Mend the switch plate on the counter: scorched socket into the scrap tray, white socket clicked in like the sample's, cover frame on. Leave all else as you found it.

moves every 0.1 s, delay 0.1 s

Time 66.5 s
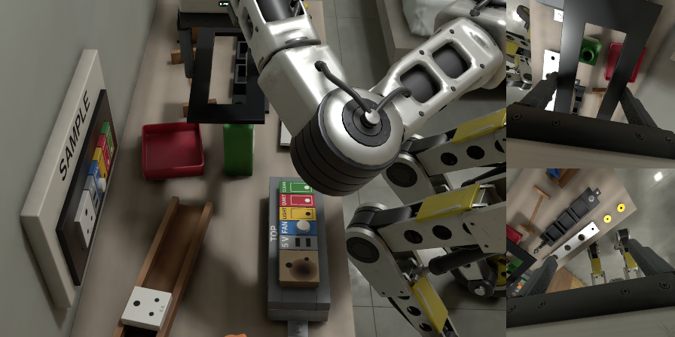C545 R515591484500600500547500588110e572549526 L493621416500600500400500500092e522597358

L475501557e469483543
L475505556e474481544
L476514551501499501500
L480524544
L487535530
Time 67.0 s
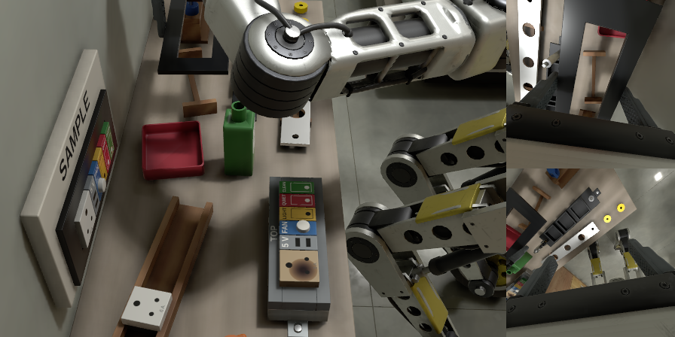C545 R515591484500600500547500588110e572550526 L480624443500600500400500500092e506591380

L492537517
L496530507
L499518502500500500500
L501508500
hold
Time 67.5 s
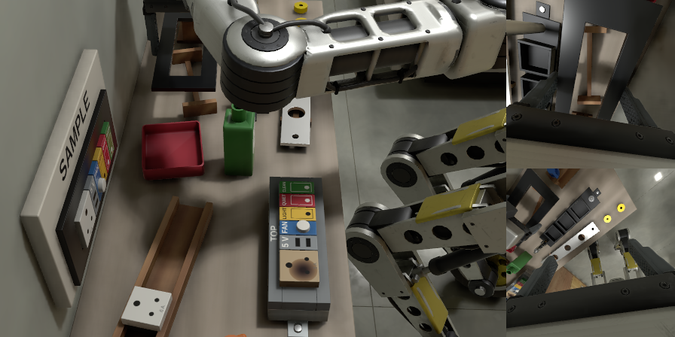C545 R514591484500600500547500588110e572550526 L476639453500600500400500499092e503597387

hold
hold
L500506500
L500514500
L500522500
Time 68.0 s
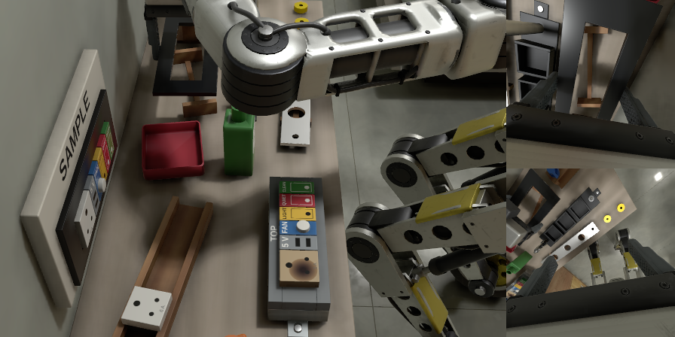C545 R515591484500600500547500588110e572550526 L476642452500600500400500499092e503597387

L500524500
L500519499
L500512499
hold
hold
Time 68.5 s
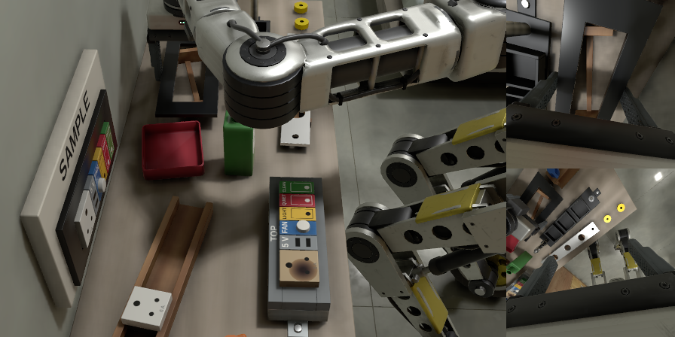C545 R515591484500600500547500588110e572550526 L476650452500600500400500499092e504601386

hold
hold
L500500500500500500511
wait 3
L500499500
L500493500
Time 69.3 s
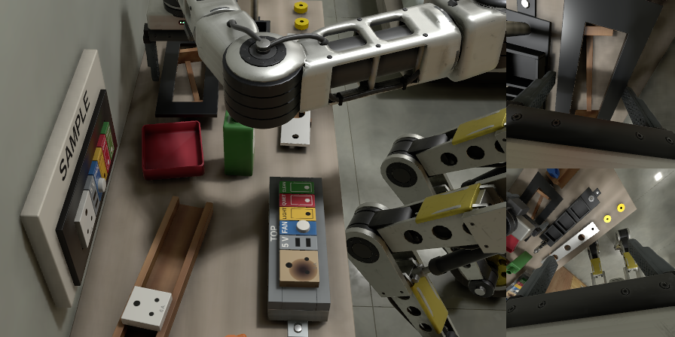C545 R515591484500600500547500588110e572550526 L476651452500600500400500499103e504601386

L500485501
L500474501e499487501
L500464499
L501458496
L502457492500500500497
